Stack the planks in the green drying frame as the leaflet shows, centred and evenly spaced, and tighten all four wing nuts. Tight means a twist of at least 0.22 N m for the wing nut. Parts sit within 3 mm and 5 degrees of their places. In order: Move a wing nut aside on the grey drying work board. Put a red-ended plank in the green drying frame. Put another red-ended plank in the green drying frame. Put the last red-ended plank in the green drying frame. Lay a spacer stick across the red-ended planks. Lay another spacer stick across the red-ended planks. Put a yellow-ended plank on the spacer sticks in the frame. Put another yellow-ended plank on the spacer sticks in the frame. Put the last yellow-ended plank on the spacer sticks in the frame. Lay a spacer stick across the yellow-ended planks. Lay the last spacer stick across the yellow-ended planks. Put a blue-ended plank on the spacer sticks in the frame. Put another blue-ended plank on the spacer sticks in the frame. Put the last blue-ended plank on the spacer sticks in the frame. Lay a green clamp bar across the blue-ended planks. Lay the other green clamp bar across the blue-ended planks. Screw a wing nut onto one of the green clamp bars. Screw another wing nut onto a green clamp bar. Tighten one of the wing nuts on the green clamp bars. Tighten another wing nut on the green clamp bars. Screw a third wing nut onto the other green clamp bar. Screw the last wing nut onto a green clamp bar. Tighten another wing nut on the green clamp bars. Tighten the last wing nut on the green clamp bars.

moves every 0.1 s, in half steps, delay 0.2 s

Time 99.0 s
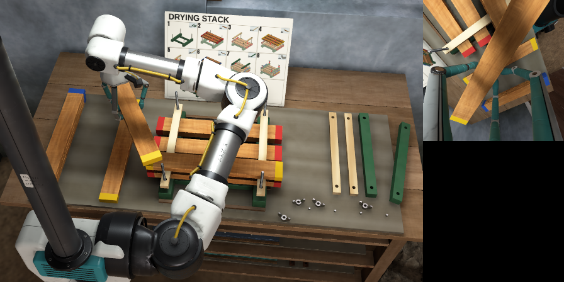C554 R437772477499600500409500458046t500454699i515515696m486515696e518716437

R621478470500454498500e598502434
R623492470498452498500e594518434
R623502472498452498500e590528431
R621512472498452498500e586532427
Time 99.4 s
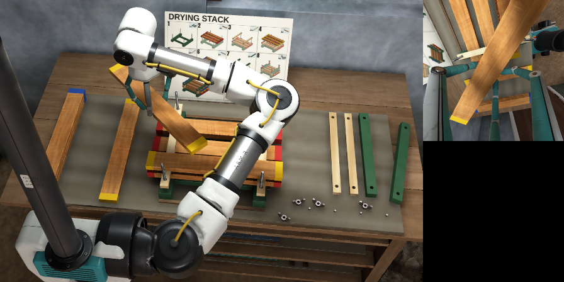C554 R458764472500600501425500434046t500454699i515515696m486515696e535712427

R617526471500454500500
R613540471500454498500
R604558474500454498500
R590574478500454498500
